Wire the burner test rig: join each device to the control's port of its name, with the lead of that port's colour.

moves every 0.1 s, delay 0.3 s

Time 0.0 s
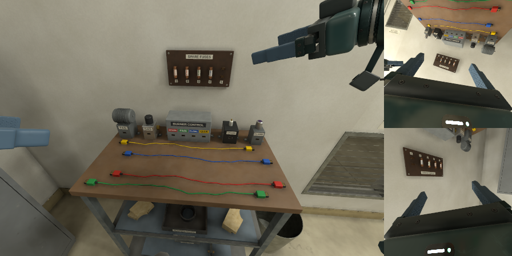C534 R539511339437533571432521430110e621549284 L440533295547554570413514548110e365551227 E490534

hold
B503503495
B511509481
B522517463
B532524447
B537528440
B537528440
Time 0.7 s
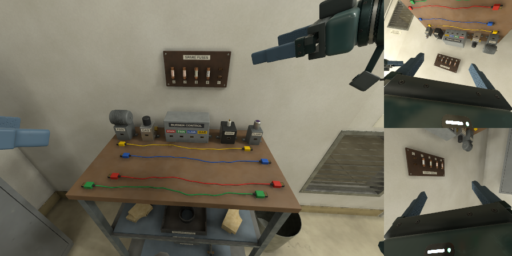C534 R539511339437533571432521430110e621549284 L440533295547554570413513548110e365551227 E490534

B531524447
B523517461
B512509480
hold
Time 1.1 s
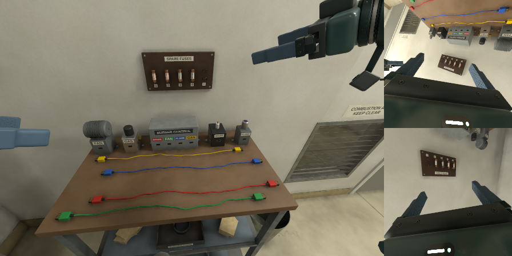C534 R539511338437533571432521430110e622549284 L440533295547554570413514548110e367551223 E490534

hold
hold
hold
hold
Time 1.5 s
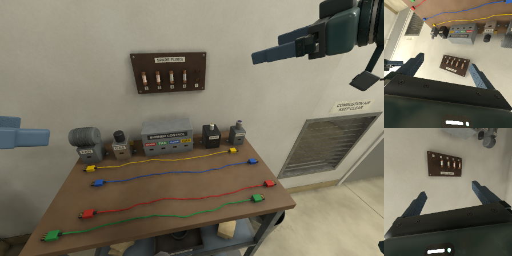C534 R539511339437533571432521430110e621549284 L440533295547554570413514548110e365551227 E490534

hold
hold
E509510
E525529
E541547
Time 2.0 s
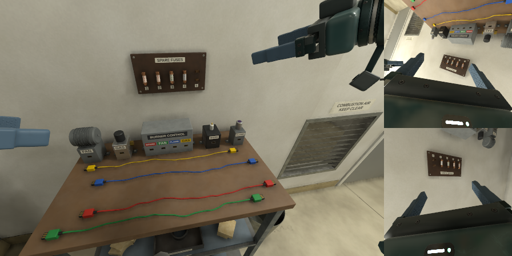C534 R539511338437533571432521430110e621549284 L441533295547554570413514548110e365551227 E490534

E542548
hold
hold
hold
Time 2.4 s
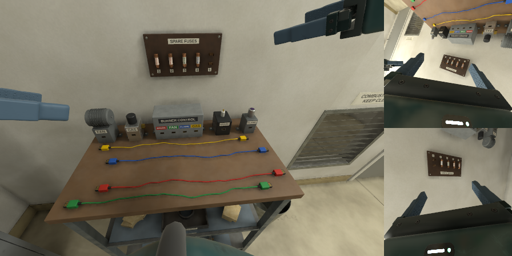C543 R552508334447533578424521439110e627546270 L449530303555554564420514558110e366548245 E497542

hold
hold
hold
hold
R500505502499499498460 L499506505499501502460
